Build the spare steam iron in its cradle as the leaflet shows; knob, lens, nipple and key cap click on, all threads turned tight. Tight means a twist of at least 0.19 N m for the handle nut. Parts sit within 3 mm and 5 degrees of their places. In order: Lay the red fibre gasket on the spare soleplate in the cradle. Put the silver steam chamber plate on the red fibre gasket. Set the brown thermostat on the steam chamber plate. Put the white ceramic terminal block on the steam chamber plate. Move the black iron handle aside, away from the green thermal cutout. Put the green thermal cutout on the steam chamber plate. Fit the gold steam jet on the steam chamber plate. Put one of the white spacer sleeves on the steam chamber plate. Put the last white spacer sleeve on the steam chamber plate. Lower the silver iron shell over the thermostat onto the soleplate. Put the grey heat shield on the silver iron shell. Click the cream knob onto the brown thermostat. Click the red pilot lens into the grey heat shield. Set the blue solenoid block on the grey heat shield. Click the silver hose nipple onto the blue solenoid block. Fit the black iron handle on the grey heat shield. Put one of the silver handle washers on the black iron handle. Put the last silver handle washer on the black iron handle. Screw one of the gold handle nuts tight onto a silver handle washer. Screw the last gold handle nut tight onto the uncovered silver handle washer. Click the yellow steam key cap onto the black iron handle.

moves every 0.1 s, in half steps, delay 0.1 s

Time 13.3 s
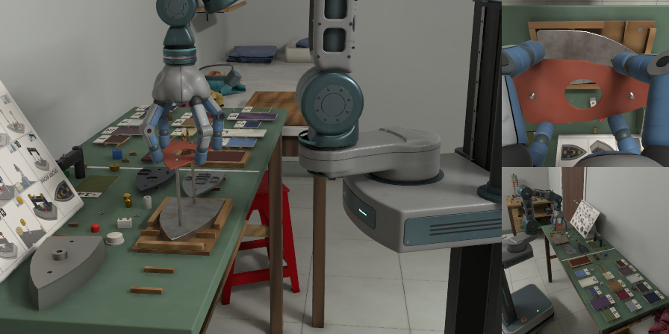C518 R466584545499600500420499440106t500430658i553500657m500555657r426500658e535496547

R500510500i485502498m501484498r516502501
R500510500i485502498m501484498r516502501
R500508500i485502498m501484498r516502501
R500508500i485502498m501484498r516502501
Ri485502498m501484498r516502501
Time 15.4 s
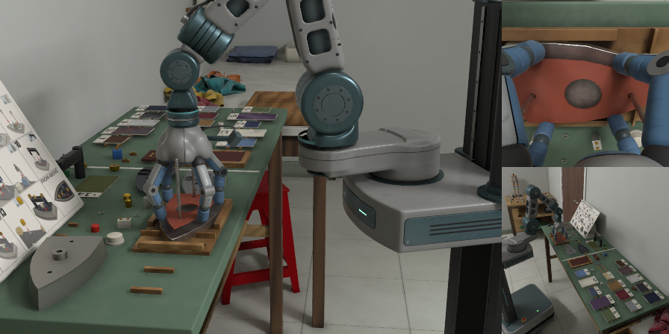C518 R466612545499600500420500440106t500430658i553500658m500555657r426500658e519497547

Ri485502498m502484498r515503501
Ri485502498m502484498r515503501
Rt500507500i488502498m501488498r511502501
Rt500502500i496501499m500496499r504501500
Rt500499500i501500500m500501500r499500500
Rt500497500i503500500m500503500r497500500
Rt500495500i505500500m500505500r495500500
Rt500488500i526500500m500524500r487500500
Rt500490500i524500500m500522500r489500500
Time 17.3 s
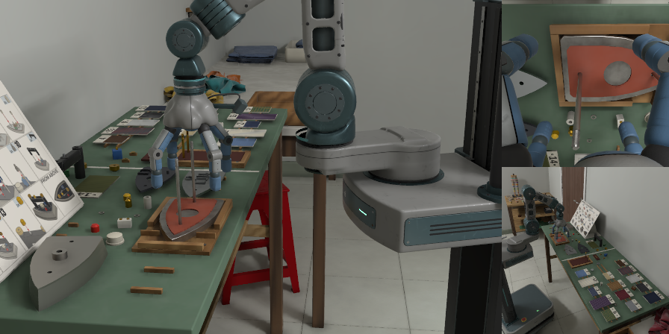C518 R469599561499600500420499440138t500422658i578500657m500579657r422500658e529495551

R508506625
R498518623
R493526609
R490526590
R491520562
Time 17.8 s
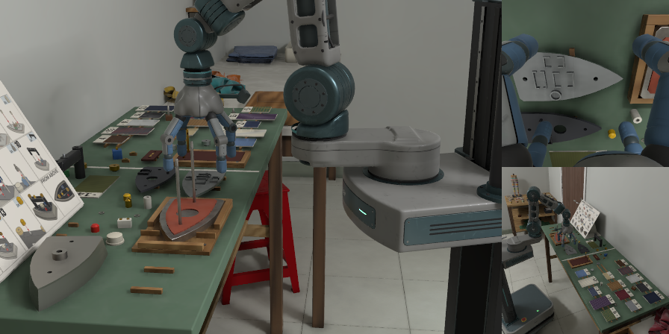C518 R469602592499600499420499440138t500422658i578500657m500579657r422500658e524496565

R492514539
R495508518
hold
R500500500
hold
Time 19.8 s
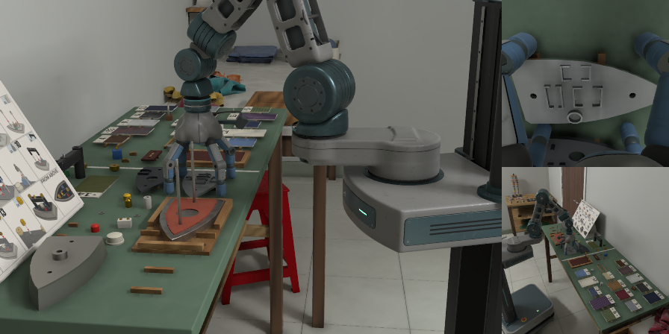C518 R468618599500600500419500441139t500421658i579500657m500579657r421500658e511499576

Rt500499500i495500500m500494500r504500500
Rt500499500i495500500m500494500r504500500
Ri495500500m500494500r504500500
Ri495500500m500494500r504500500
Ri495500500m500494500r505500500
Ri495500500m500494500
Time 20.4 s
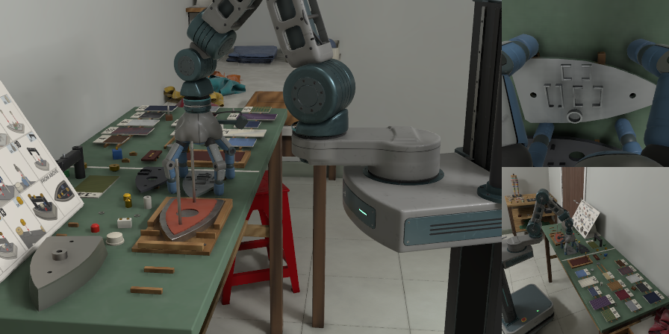C518 R468618599500600501419500441129t500422657i571500657m500570657r426500658e511499576

Ri495500500m500494500r499500500
Ri495500500m500494500r498500500
Ri495500500m500494500
Ri495500500m500494500
Ri495500500m500495500
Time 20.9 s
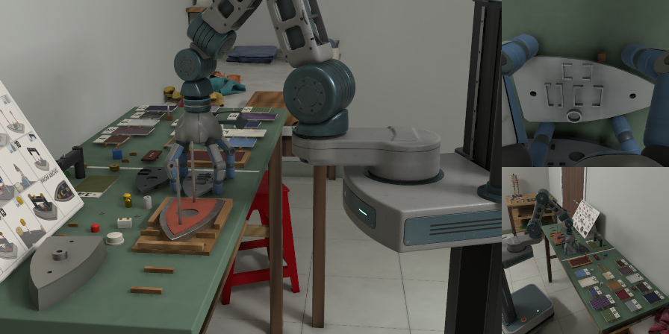C518 R468618599500600501419500441120t500422657i564500657m500561657r427500658e511499576

Ri495500500m500495500
Ri495500500m500495500
Ri495500500m500499500
Ri495500500m500501500
Ri499500500
Rt500507501i491500499m500490499r509500501
Rt500513501i482500497m500480497r520500500
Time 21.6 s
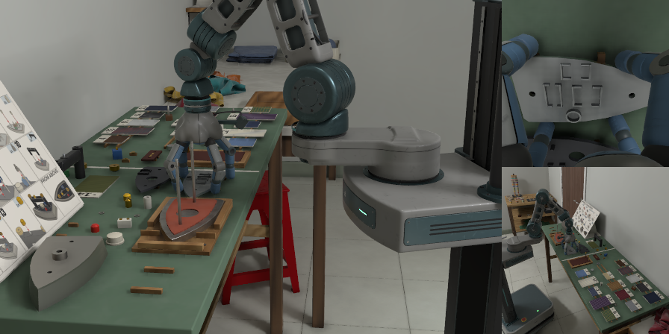C518 R468618599500600501419500441116t500422657i557500657m500557657r426500658e511499576

Rt500518501i475500495m500474495r527500499
Rr524500499
hold
hold
R500490500
R500478500
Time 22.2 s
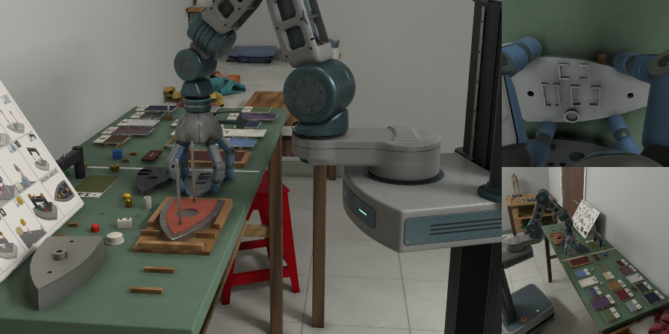C518 R468618600500600501419500441108t500426658i554500657m500553657r431500658e511499576

R500462500
R500444500
R497420494
R495402486
R492392467
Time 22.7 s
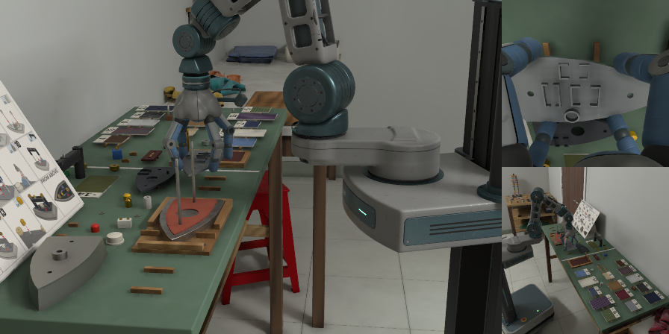C518 R468600598499600501419500441108t500426658i554500657m500553657r431500658e522496570

R489390446500498497500
R490400420
R494418401499496499500
R500442387
R502464377
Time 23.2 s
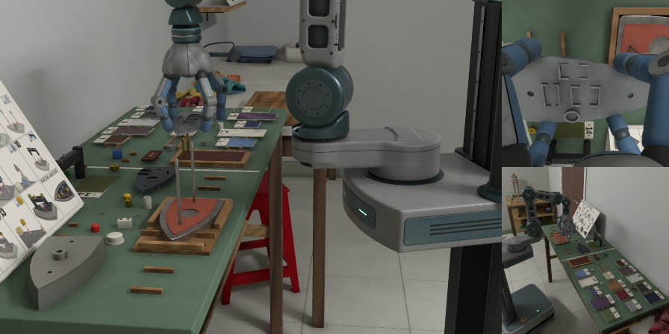C518 R466577580500600501420500440108t500426658i554500657m500553657r431500658e532495560

R501484373m501477495e517502453
R498500375499498499500m501477495
R499514394m501477495
R499520418m502477495
R498524450m502477495
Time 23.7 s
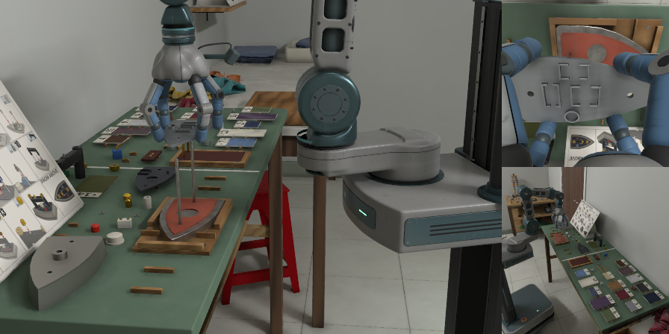C518 R466576549501600501421501439108t500426658i554500657m500553657r431500658e536496549

R499524474m502477495
R500516492m502477495
Rm502477495
Rm502477495
Rm502477495
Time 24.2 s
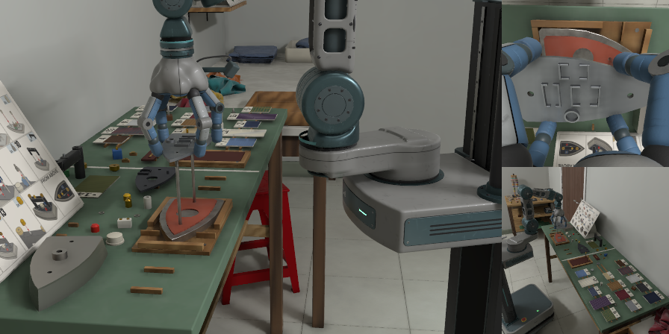C518 R466580544501600500421501439108t500426658i554500657m500553657r431500658e535496547

Rm502477495
R499500501m502477495
R499502501501500501500m502477495
R499504501m502477495
R500506500m502477495
R501508501m503477495
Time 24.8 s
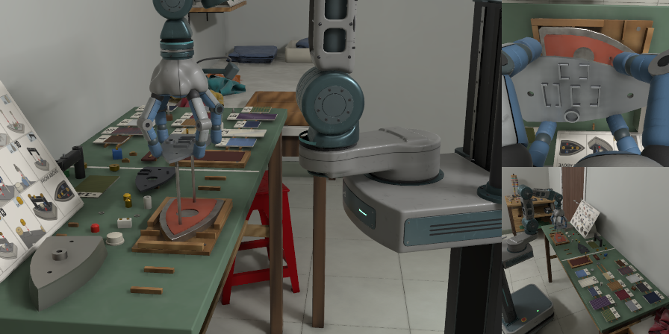C518 R465581544500600501421500439108t500426658i554500657m500553657r431500658e535496547

R501508501m503477495
R500506500m503477495
R500506500m503477495
R500508500m503477495
R500508500m503477495
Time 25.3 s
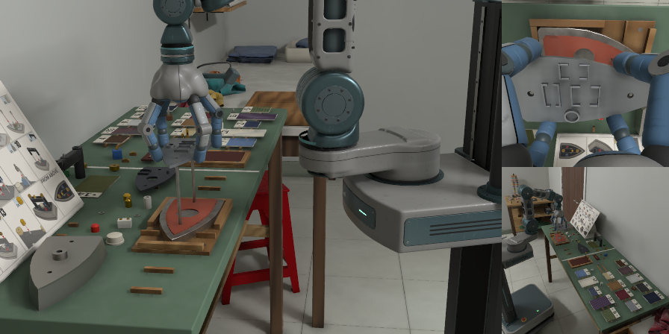C518 R465583544500600501421501439108t500426658i554500657m500553657r431500658e534496547

R500506500m503477495
R500506500m503477495
R500506500m503477495
R500508500m503477495
R500508500m503477495
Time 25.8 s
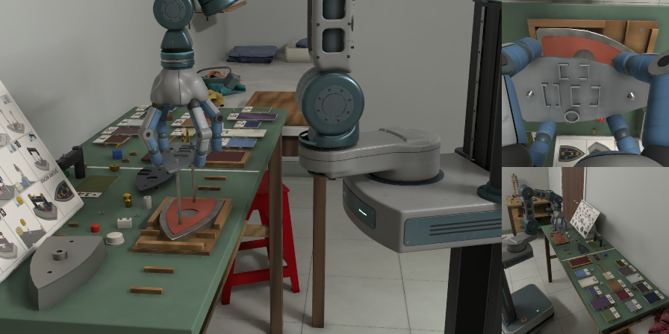C518 R465585544500600501421501439108t500426658i554500657m500553657r431500658e533496547

R500506500m503477495
R500498500t501515501i477500496m503477495
Rt501515501m504477495
Rt501515501m504477495
Rt501515501m504477495
Rt501515501m504477495
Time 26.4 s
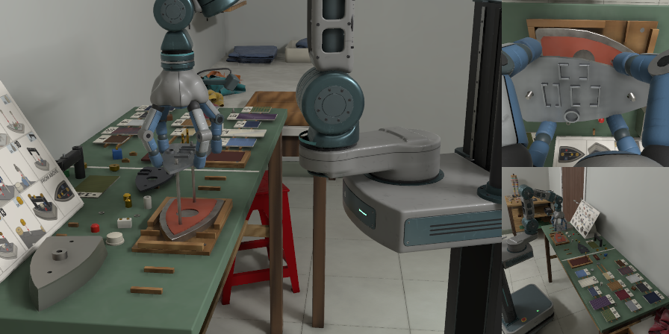C518 R465586544500600501421500439108t500426658i554500657m500553657r431500658e533496547

Rt501515501m504477495
Rt501515501m504477495
R500496500t501515501m504477495
Rt501515501m504477495
R501496501t501515501m504477495
R503498500t501515501m504477495
R503502500t501515501m504477495
R500506500t501515501m504477495
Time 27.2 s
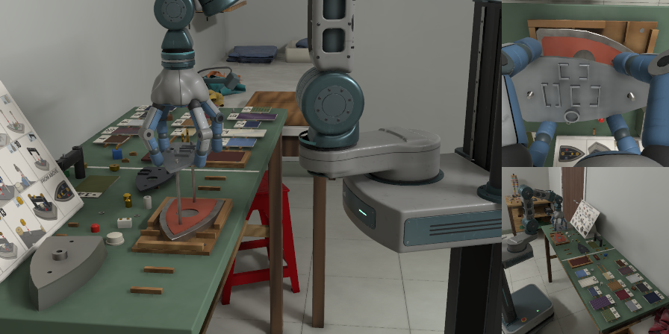C518 R466585544500600501421500439108t500426658i554500657m500553657r431500658e534496547

R500506500t501515501m504477495r522500499
R500506500t501515501m504477495
Rt501515501i476500495m504477495
Rt501515501m504477495
Rt501515501m504477495
Rt501515501m504477495
R500502500t501515501m504477495
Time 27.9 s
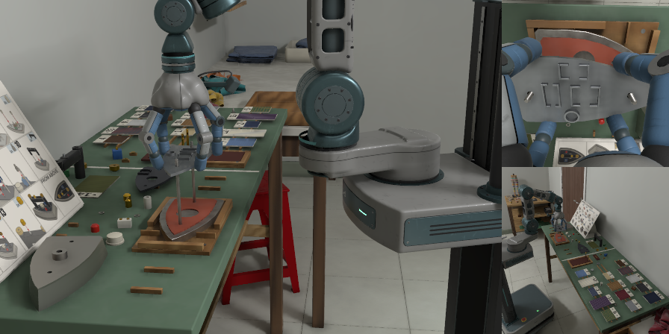C518 R466587544500600501421501439108t500426658i554500657m500553657r431500658e533496547

R500514500t501515501m504477495
R500530500t501515501m504477495
R500544500t501515501m504477495
R500552500t501515501m504477495
R500556500t501515501m504477495
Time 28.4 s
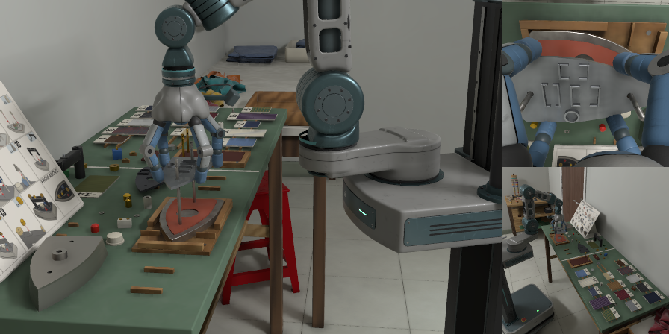C518 R466594544500600501421501439108t500426658i554500657m500553657r431500658e530496547

R500556500t501515501m504477495
R500552500t501515501m505477495
R500546500t501515501m505477495
R500534500t501515501m505477495
R500524500t501515501m505477495
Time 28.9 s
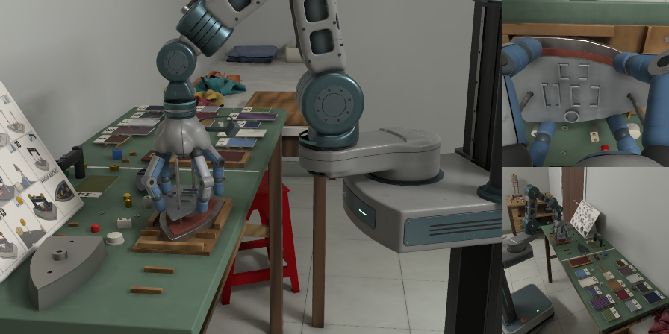C518 R465608544500600501421501439108t500426658i554500657m500553657r431500658e521497546

R500518500t501515501m505477495
R500512500t501515501m505477495r521500500
R500506500t501515501m505477495
Rt501515501m505477495
Rt501514501m505477495
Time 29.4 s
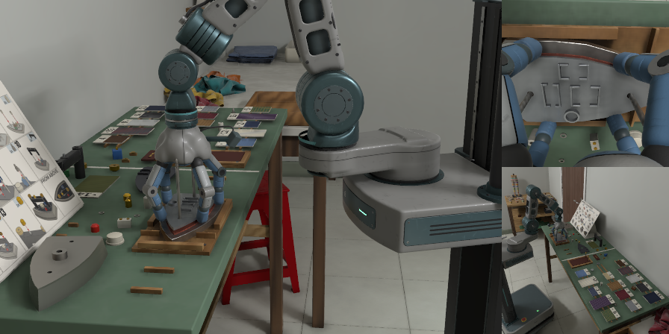C518 R465612544500600500421500439108t500426658i554500657m500553657r431500658e518497546

Rt501514501m505477495
R499500499t501509501i485500498m503486498r513500500
Rt500501500i498500500m500498500r502500500
R500500500500500500500t500498500i502500500m500502500r498500500
R500500500t500496500i504500500m500504500r496500500
Rt500493500i511500500m500511500r492500500
Rt500489500i525500500m500526500r488500500
Rt500495500i521500500m500521500r494500500
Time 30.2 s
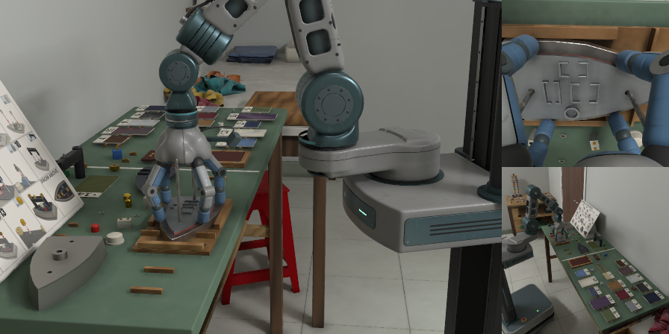C518 R465612544499600500421499439118t500421658i558500657m500558657r426500658e518497547

Rt500502500i513500500r499500500
R500498500t500507500
R500490500
R500484500
R500480500
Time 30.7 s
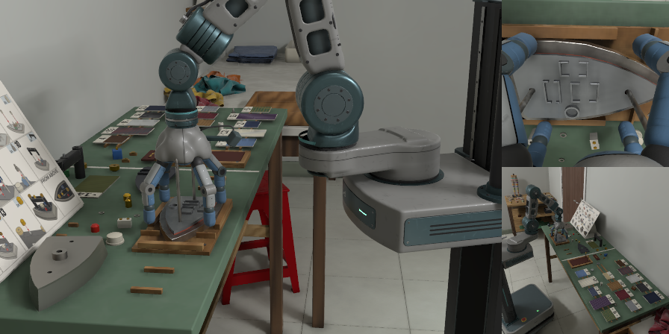C518 R465611544499600500421500438138t500421658i579500658m500578657r421500658e519497547

R500484500
hold
R500498500
hold
hold
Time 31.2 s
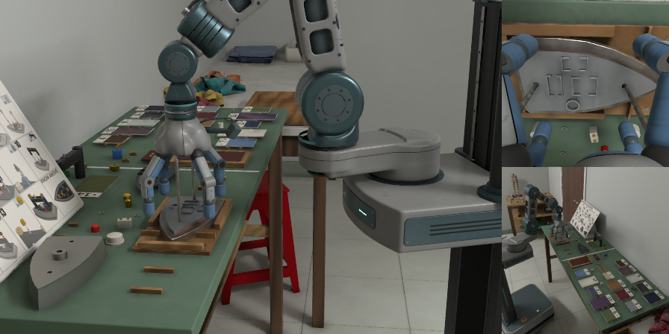C518 R465608544500600500421500439138t500421658i579500658m500578657r421500658e521497547

R500484500t500509500i491500500m500490500r508500500
R500466500t500512500i489500500m500488500r511500500
R500444500t500512500i489500500m500488500r511500500
R500430500t500512500i489500500m500488500r511500500
R500424500t500512500i489500500m500488500r511500500
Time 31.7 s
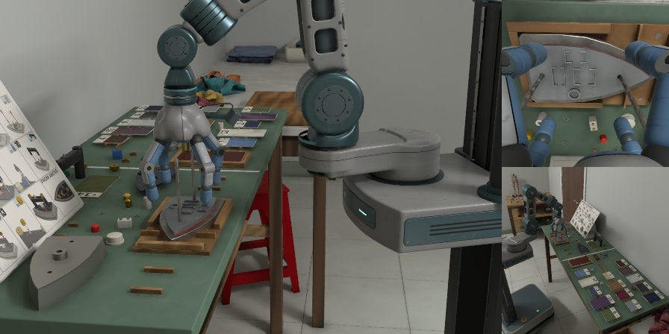C518 R465599544499600500421500439114t500434658i568500658m500567657r431500658e526496547

R500430500t500512500i489500500m500488500r511500500
R500446500t500512500i489500500m500488500r511500500
R500464500t500512500i488500500m500488500r511500500
R500482500t500512500i488500500m500488500r512500500
Rt500512500i488500500m500488500r512500500
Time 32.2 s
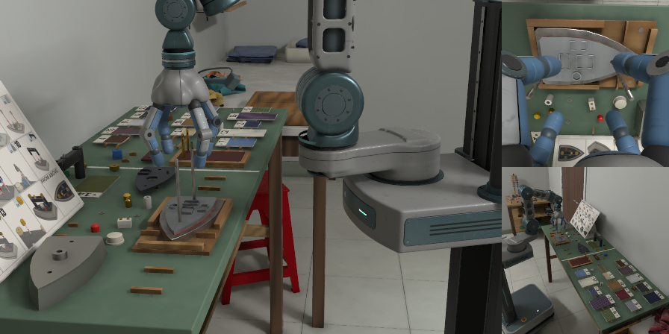C518 R466585544499600500421500439077t500453658i552500658m500549658r448500658e534496547

Rt500513500i487500500m500488500r513500500
Rt500512500i487500500m500488500r513500500
Rt500506500i487500500m500489500r513500500
Rt500504500i494500500m500495500r507500500
Ri495500500m500496500r506500500 B498500495
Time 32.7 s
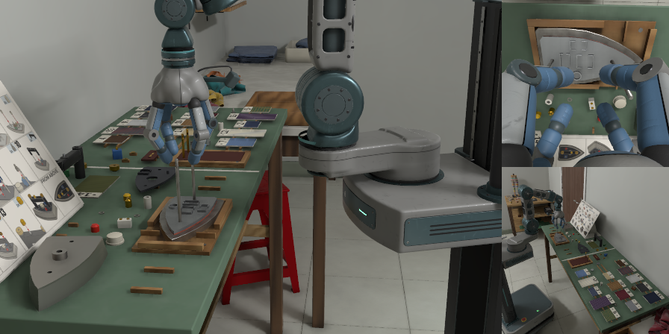C518 R466584544500600500421500439044t500469658i533500658m500532658r466500658e534496547

Rt500505499i495500498m500495498r505500498 B494500482
Rt500501500i497500500m500498500r503500500 B490500466
R501500504t500499500i499500500r501500500 B485501451
B481501441
R500498503 B479501435
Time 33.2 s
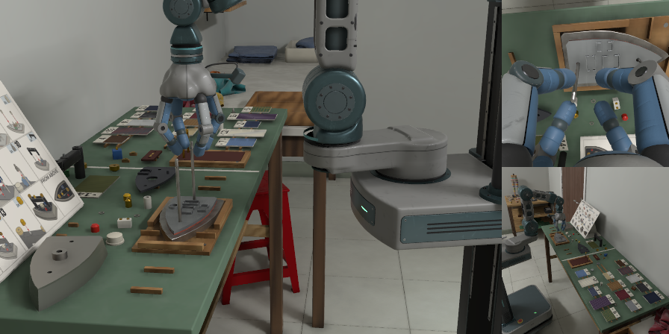C518 R469585559500600501414500448039t500471658i529500658m500529657r471500658e537496553

B478501432
R500500500 B479501432
B480501437
B483501446
B486501458
